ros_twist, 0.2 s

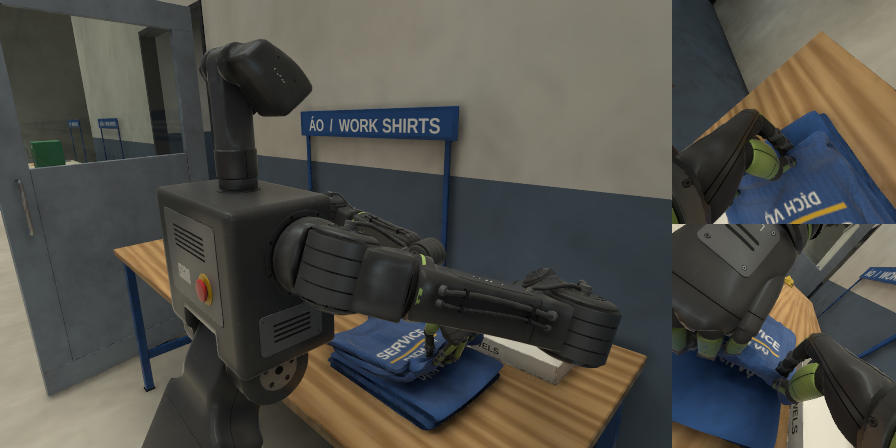R 511 -121 114, 1 28 -96, -3 96 28, 2, tips 16 34 125, 22 51 126, 9 51 127, -13 48 122, -28 49 109. L 377 -135 110, -1 28 -96, -4 96 28, 4, tips 16 -31 125, 22 -50 126, 6 -50 126, -13 -48 122, -27 -49 109. Base. Camera -263 -591 619, 61 75 -26, 77 -64 -3

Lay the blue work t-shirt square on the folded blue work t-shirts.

right_twist: {linear: {x: 0.002, y: -0.068, z: -0.084}, angular: {x: 0.12, y: 0.02, z: 0.00}}
right_gripper: {position: 0.000}
right_thumb: {thumb_x: 0.000, thumb_y: 0.000, thumb_z: 0.000}
right_index: {index_x: 0.000, index_y: 0.000, index_z: 0.000}
right_middle: {middle_x: 0.000, middle_y: 0.000, middle_z: 0.000}
right_ring: {ring_x: 0.000, ring_y: 0.000, ring_z: 0.000}
right_little: {little_x: 0.000, little_y: 0.000, little_z: 0.000}
left_twist: {linear: {x: 0.001, y: -0.070, z: -0.085}, angular: {x: 0.13, y: 0.02, z: -0.01}}
left_gripper: {position: 0.000}
left_thumb: {thumb_x: 0.000, thumb_y: 0.000, thumb_z: 0.000}
left_index: {index_x: 0.000, index_y: 0.000, index_z: 0.000}
left_middle: {middle_x: 0.000, middle_y: 0.000, middle_z: 0.000}
left_ring: {ring_x: 0.000, ring_y: 0.000, ring_z: 0.000}
left_little: {little_x: 0.000, little_y: 0.000, little_z: 0.000}
cmd_vel: {linear: {x: 0.000, y: 0.000}, angular: {z: 0.00}}
